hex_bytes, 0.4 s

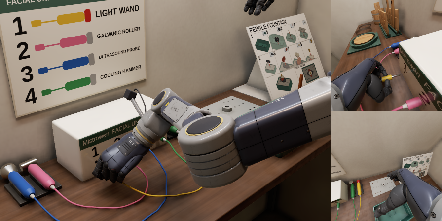R 245 186 1078, -40 91 -11, -1 12 99, 96, tips 15 -12 123, 21 106 124, 4 106 125, -13 107 122, -28 104 102. L -142 538 782, -31 90 30, 69 0 72, 2, tips 18 -34 106, 18 -58 108, 6 -45 63, -10 -43 56, -22 -42 51. Base. Camera 572, 0 42 91, 100 0 0

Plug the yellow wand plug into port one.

80080080080080080000080080080080080080080080080080080080080080080085B80C8207E695381EFFF800800800800800800800800800800800800800800800800800800
